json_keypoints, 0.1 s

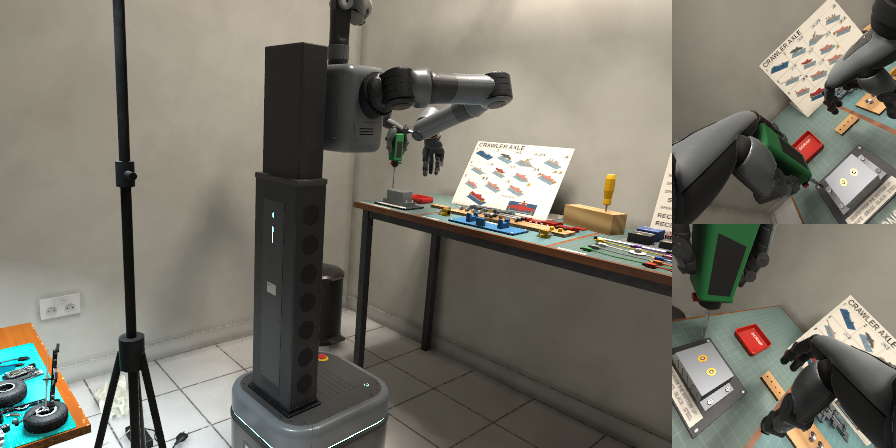R 553 13 950, 0 1 -100, 94 33 0, 79, tips 17 -1 124, 28 94 125, 6 95 125, -13 41 66. L 537 174 1016, 5 -1 -100, -98 18 -5, 36, tips 16 -18 123, 26 -70 124, 6 -70 125, -16 -87 121. Base. Camera -980 -1182 1135, 65 73 -21, 75 -66 5
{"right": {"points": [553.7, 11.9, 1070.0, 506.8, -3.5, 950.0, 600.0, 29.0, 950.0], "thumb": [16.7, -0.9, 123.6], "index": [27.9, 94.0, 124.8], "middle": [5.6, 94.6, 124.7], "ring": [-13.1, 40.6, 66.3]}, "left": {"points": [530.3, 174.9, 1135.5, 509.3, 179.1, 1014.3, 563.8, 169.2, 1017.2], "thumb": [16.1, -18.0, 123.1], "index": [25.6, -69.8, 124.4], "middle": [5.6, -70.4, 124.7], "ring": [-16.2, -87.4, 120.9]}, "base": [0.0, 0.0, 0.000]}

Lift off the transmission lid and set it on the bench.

{"right": {"points": [538.2, 54.7, 1048.8, 489.8, 44.7, 928.9, 586.1, 66.4, 928.8], "thumb": [16.8, -0.9, 123.6], "index": [28.2, 94.9, 125.2], "middle": [5.6, 93.6, 124.7], "ring": [-13.2, 40.6, 66.4]}, "left": {"points": [548.1, 208.7, 1160.4, 533.1, 210.5, 1039.6, 573.6, 205.7, 1041.4], "thumb": [22.0, -55.1, 111.2], "index": [23.7, -46.3, 116.3], "middle": [5.6, -55.0, 119.2], "ring": [-16.2, -87.1, 120.9]}}
